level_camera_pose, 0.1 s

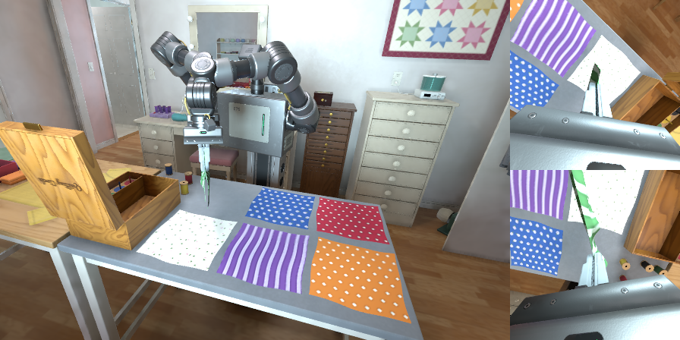R -172 320 871, 3 99 -13, -98 0 -17, 2. L -141 320 699, 3 98 -17, -98 0 -18, 2. Base. Camera 590, 1 42 91, 100 -3 0
R457580468503599487402500483002 L465580425503598483402500482002 B500500500

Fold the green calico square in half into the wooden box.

R457580468503599487402500483000 L465580425503598483402500482000 B500500478
